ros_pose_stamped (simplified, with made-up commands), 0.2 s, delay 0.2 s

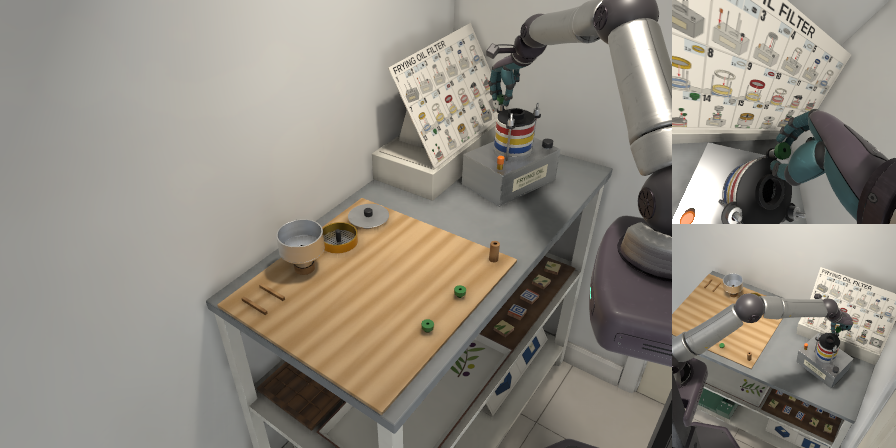R 449 -617 1109, -2 1 -100, 65 -76 -2, 30, tips 15 24 125, 24 69 125, 6 69 126, -10 40 64, -22 40 58. Base. Camera 198 854 1769, 39 -71 -59, -90 -42 -8
pose: {position: {x: 0.4490, y: -0.6171, z: 1.1089}, orientation: {x: -0.938, y: -0.346, z: 0.008, w: 0.008}}
gripper: {position: 0.0297}
thumb: {thumb_x: 0.0155, thumb_y: 0.0241, thumb_z: 0.1245}
index: {index_x: 0.0242, index_y: 0.0688, index_z: 0.1254}
middle: {middle_x: 0.0063, middle_y: 0.0690, middle_z: 0.1256}
ring: {ring_x: -0.0097, ring_y: 0.0401, ring_z: 0.0644}
little: {little_x: -0.0216, little_y: 0.0396, little_z: 0.0583}
base: {forward: 0.0000, left: 0.0000, turn_left: 0.000}

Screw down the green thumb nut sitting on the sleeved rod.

pose: {position: {x: 0.4491, y: -0.6189, z: 1.1138}, orientation: {x: -0.775, y: -0.632, z: 0.002, w: 0.001}}
gripper: {position: 0.0184}
thumb: {thumb_x: 0.0149, thumb_y: 0.0300, thumb_z: 0.1237}
index: {index_x: 0.0232, index_y: 0.0639, index_z: 0.1254}
middle: {middle_x: 0.0063, middle_y: 0.0633, middle_z: 0.1249}
ring: {ring_x: -0.0097, ring_y: 0.0400, ring_z: 0.0660}
little: {little_x: -0.0215, little_y: 0.0391, little_z: 0.0595}
base: {forward: 0.0001, left: 0.0001, turn_left: 0.000}
